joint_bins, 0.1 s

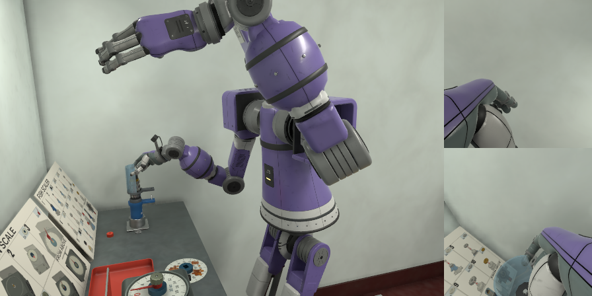R joints 6 18 19 130 -15 -81 100, 414 -444 246, 80 -7 -60, -10 -99 -2, 39, tips 14 9 120, 15 81 113, 6 45 63, -10 43 56. L joints 98 56 -31 91 -95 77 -101, 507 246 677, 32 -86 -40, -93 -36 3, 96, tips 15 12 123, 21 -106 124, 4 -106 125, -13 -107 122. Torso joints 530. Base. Camera 629 865 648, -42 -88 -24, -90 43 -1

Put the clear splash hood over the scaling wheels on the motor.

127 126 127 125 126 132 129 65 128 128 128 128 128 128 128 128 128 128 128 128 128 128 128 128 128 128 128 255 128 128 128 128 128 128 128 128 128 128 128 128 128 128 128 128
